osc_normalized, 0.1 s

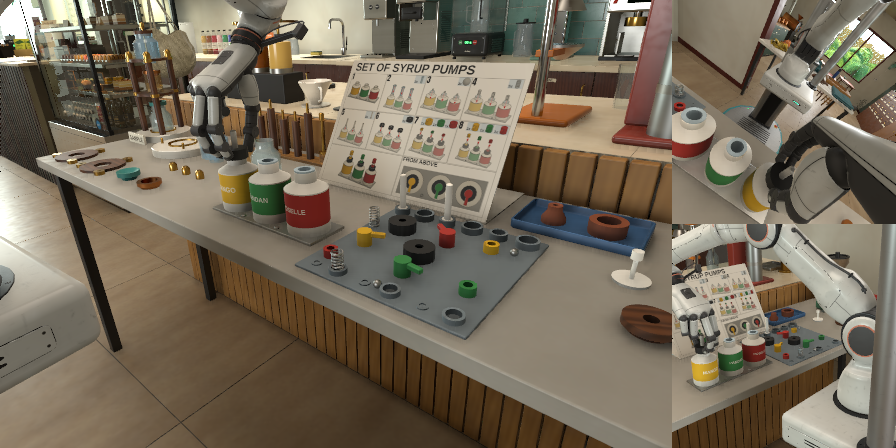R 591 98 127, -1 -2 -100, -100 5 1, 41, tips 21 35 176, 34 97 178, 9 98 177, -15 61 79, -31 59 72. Base. Camera 19 -576 338, 73 55 -41, 59 -81 -4

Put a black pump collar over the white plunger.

[-0.001, 0.001, -0.002, 0.000, -0.003, -0.032, 0.36, -0.001, -0.006, 0.000, 0.000, 0.000, 0.000, 0.000, 0.006, 0.000, 0.000, 0.000, 0.000, 0.000, 0.000, 0.000, 0.000, 0.000, 0.000]
